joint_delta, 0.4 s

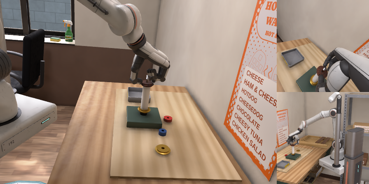R joints -23 2 117 31 38 -59, 509 313 995, -10 14 -99, 71 71 3, 22, tips 24 36 155, 24 97 156, 9 62 106, -14 57 94, -30 55 84. Torso joints 472. Camera 742 -517 1321, -28 88 -39, 94 34 9

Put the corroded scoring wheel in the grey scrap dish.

R498501500500498502501t500500500i500499500m500500500r500500500l500500500
